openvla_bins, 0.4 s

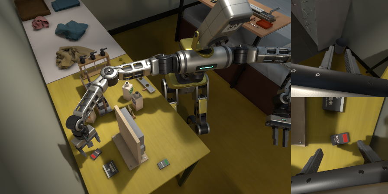R -278 258 962, 14 69 71, -60 63 -50, 86. L 609 210 845, -21 94 -26, -97 -18 15, 28. Base. Camera 995, 0 -62 -79

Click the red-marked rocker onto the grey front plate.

130 137 138 127 130 128 199 128 128 128 128 128 128 64 128 128 128
